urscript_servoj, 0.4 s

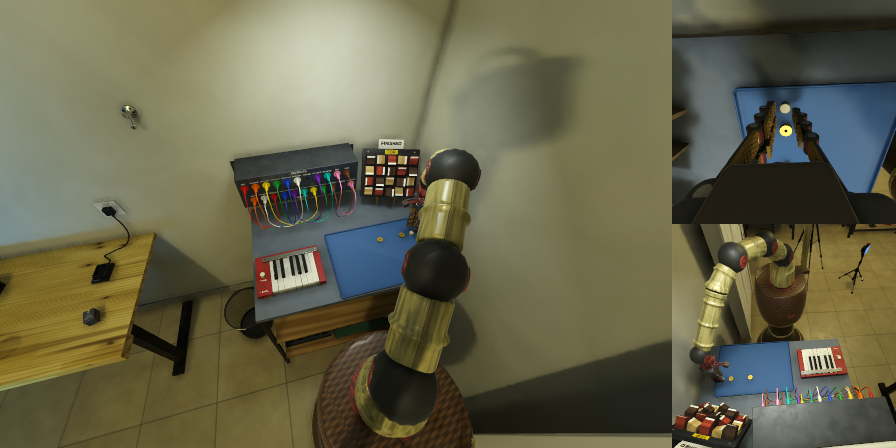R joints 53 48 17 70 0 44 56, 460 -567 65, 0 0 -100, -95 32 0, 26. Torso joints 273. Base. Camera 42 141 961, 54 -35 -77, -55 -84 0
servoj([0.9239, 0.8357, 0.2957, 1.2297, 0.0028, 0.7758, 0.9722])
rq_move(205)
set_torso([0.273])
set_base([0.000, 0.000, 0.0000])

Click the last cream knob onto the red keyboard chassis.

servoj([0.9246, 0.8696, 0.3112, 1.2184, 0.0030, 0.7385, 0.9712])
set_base([0.000, 0.000, -0.0001])
